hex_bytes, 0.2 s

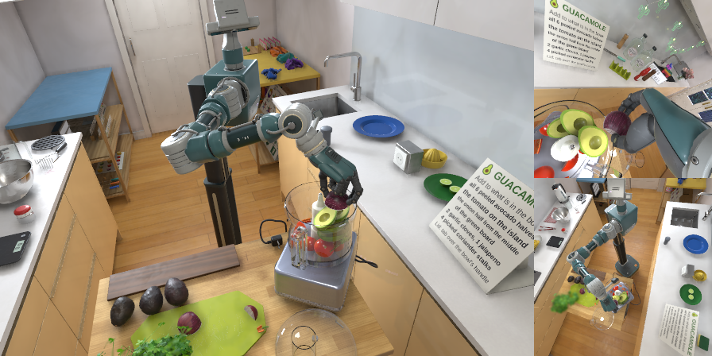R 141 533 685, 0 100 -2, 89 -1 -45, 43, tips 15 18 124, 24 75 125, 6 77 125, -10 42 56, -22 41 51. Base. Camera 886, -4 56 83, 100 7 0

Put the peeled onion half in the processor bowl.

94D7D67F380080D7DCB4B800800800800800800800800800800800800800800800800800800
